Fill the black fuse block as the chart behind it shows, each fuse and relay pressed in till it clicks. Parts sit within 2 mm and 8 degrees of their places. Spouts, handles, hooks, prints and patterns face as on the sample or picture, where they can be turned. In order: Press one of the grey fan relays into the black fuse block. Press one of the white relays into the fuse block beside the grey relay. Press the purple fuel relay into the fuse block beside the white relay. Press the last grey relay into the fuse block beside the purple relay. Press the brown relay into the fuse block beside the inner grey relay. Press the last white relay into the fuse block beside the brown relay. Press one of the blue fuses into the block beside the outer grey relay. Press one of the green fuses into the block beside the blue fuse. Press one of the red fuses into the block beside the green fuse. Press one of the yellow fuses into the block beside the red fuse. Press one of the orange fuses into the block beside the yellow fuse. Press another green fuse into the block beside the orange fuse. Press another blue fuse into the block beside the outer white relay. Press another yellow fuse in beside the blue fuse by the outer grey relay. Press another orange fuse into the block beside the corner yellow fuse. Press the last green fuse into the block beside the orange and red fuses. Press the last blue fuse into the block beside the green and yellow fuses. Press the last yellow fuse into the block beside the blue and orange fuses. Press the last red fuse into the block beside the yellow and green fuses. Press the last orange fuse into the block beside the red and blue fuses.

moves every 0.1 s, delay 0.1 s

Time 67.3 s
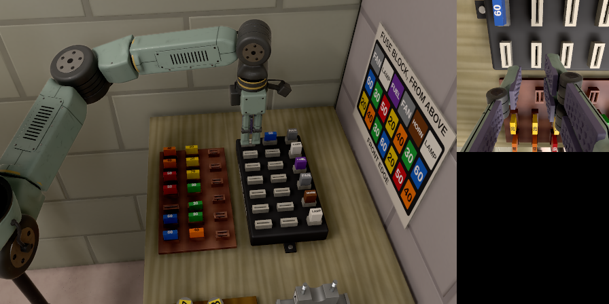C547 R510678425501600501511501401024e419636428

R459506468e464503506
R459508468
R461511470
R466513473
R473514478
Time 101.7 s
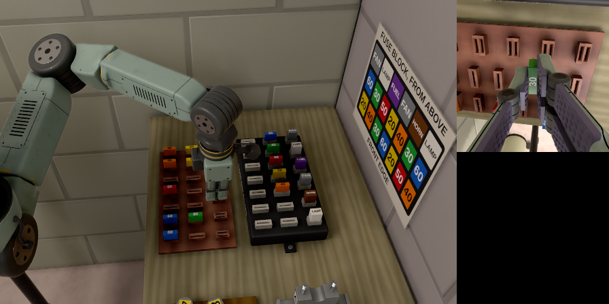C547 R501682389498600508515508401008e424629425

R557496498497502499500
R552499499497502498500
R545502499497502498500
R535503500497502498500
R526503500498502499500
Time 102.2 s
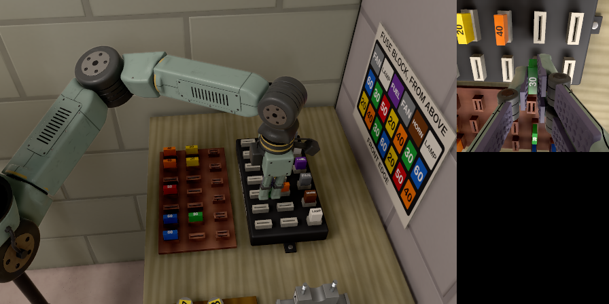C547 R527681388499600502512502401008e445633417

R516503500499501499500
R508502500
R503502500
hold
hold
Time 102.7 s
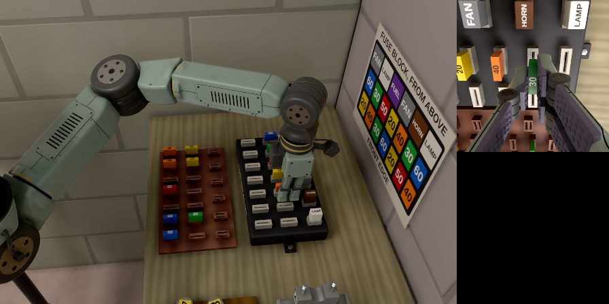C547 R533682388500600500510500401008e449634415

hold
R500506500
R500513500
R500517500
R500514500
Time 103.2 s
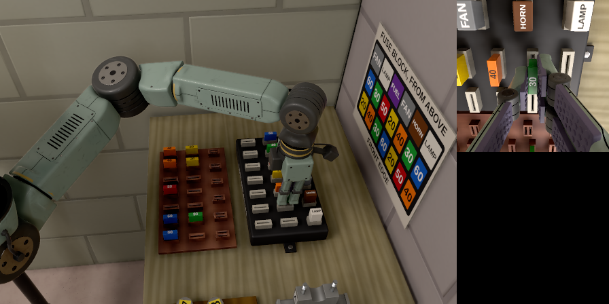C547 R534686388500600501510501401008e449636416

R500513500
R500513500
R500513500
R500514500
R500515500
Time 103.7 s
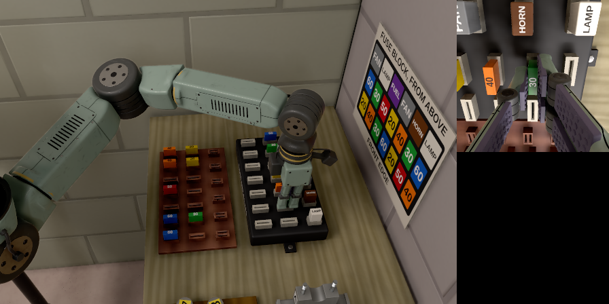C547 R534690388500600501510501401009e449637417

R500512500
R500511500
hold
hold
R500504500
R499500500
